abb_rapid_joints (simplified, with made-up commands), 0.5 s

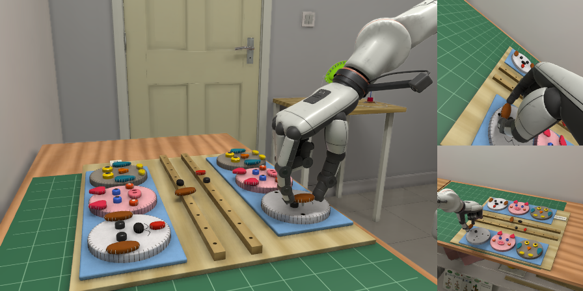R joints 8 -6 126 8 25 -26, 580 -33 73, 5 0 -100, 100 0 5, 21, tips 21 36 176, 21 95 178, 9 63 91, -14 60 82, -31 59 74. Torso joints 270. Base. Camera 909 497 321, -30 -92 -26, -95 31 1
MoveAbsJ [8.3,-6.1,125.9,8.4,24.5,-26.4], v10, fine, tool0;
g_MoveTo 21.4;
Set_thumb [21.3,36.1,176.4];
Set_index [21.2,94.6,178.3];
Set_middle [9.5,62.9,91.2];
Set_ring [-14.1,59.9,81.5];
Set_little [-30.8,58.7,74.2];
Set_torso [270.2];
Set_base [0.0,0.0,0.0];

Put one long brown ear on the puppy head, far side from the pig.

MoveAbsJ [8.3,-5.8,125.8,9.3,24.6,-27.0], v10, fine, tool0;
g_MoveTo 8.6;
Set_thumb [21.7,41.1,175.5];
Set_index [21.7,89.4,177.3];
Set_middle [9.4,62.2,91.8];
Set_ring [-14.2,60.3,81.2];
Set_little [-29.7,57.9,74.9];
